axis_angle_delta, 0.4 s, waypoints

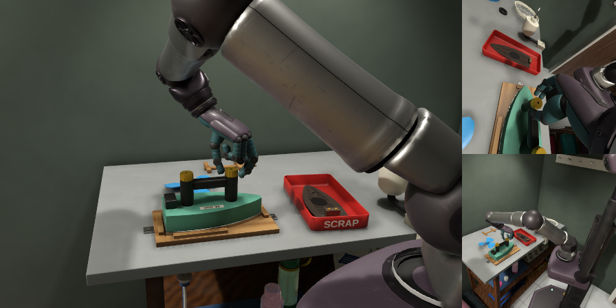R 522 3 126, 1 1 -100, -69 -72 -1, 30, tips 15 24 125, 24 70 126, 7 69 126, -10 41 66, -21 39 59. Base. Camera -133 435 426, 79 -52 -32, -54 -84 1

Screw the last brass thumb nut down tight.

position: 0.0 0.0 0.0; rotation: -0.01 0.00 1.00 60.1; gripper: 3.1; thumb: 0.1 0.0 0.0; index: 0.0 0.0 0.0; middle: 0.0 0.0 0.0; ring: 0.0 0.0 0.0; little: 0.0 0.0 0.1
base: 0.0 0.0 0.0
